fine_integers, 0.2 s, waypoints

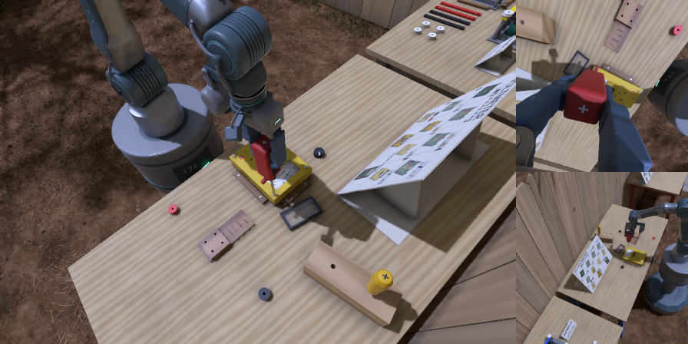R 472 95 221, 2 -1 -100, -98 -20 -1, 41. Base. Camera 791 -86 697, -49 25 -84, 62 78 -13
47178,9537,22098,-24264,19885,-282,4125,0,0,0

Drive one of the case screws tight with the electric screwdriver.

47162,9422,22062,-24624,19472,-73,2652,0,3,-1
